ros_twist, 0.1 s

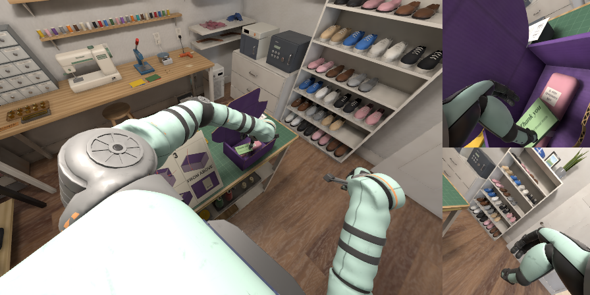R 503 -113 228, 20 -2 -98, 97 -11 20, 30, tips 12 18 104, 18 60 105, 3 60 105. L 532 298 89, -10 5 -99, -45 -89 0, 58, tips 13 -3 104, 18 -73 106, 4 -74 105. Base. Head 41 52. Camera 51 50 713, 46 41 -79, 66 -75 0

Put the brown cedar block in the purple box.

right_twist: {linear: {x: 0.000, y: 0.000, z: 0.000}, angular: {x: 0.00, y: 0.00, z: 0.00}}
right_gripper: {position: 0.030}
right_thumb: {thumb_x: 0.000, thumb_y: 0.000, thumb_z: 0.000}
right_index: {index_x: 0.000, index_y: 0.000, index_z: 0.000}
right_middle: {middle_x: 0.000, middle_y: 0.000, middle_z: 0.000}
left_twist: {linear: {x: -0.008, y: 0.003, z: 0.242}, angular: {x: 0.01, y: -0.02, z: -0.10}}
left_gripper: {position: 0.075}
left_thumb: {thumb_x: 0.000, thumb_y: 0.000, thumb_z: 0.000}
left_index: {index_x: 0.000, index_y: 0.000, index_z: 0.000}
left_middle: {middle_x: 0.000, middle_y: 0.000, middle_z: 0.000}
cmd_vel: {linear: {x: 0.000, y: 0.000}, angular: {z: 0.00}}
head: {pan: 0.00, tilt: 0.00}
